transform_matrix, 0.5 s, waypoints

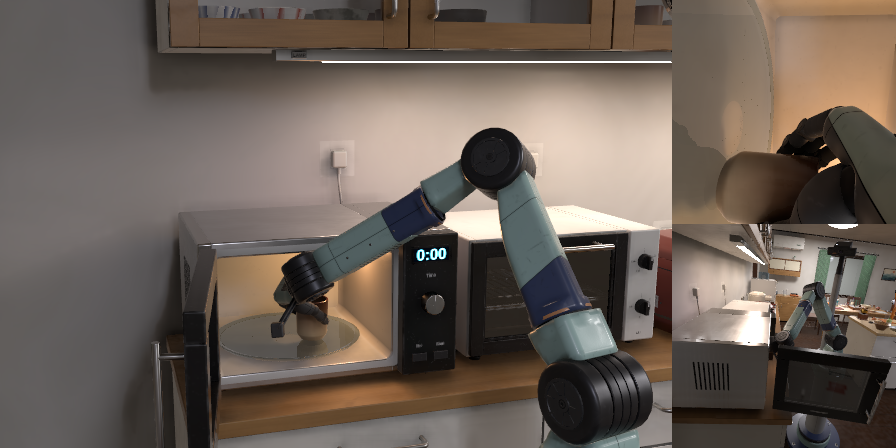R 292 -576 957, -59 -50 -64, 55 -82 13, 54, tips 15 8 124, 20 77 125, 4 77 125, -13 78 121, -28 73 109. Camera 668 911 1428, -28 -94 -18, -96 28 0
matrix: 0.592 0.552 -0.588 0.292 0.273 -0.823 -0.498 -0.576 -0.759 0.135 -0.637 0.957; gripper: 0.054; thumb: 0.015 0.008 0.124; index: 0.020 0.077 0.125; middle: 0.004 0.077 0.125; ring: -0.013 0.078 0.121; little: -0.028 0.073 0.109

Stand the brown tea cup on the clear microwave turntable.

matrix: 0.592 0.554 -0.585 0.293 0.272 -0.821 -0.502 -0.578 -0.759 0.138 -0.637 0.950; gripper: 0.053; thumb: 0.014 0.007 0.124; index: 0.020 0.078 0.126; middle: 0.004 0.078 0.125; ring: -0.013 0.079 0.121; little: -0.028 0.074 0.109
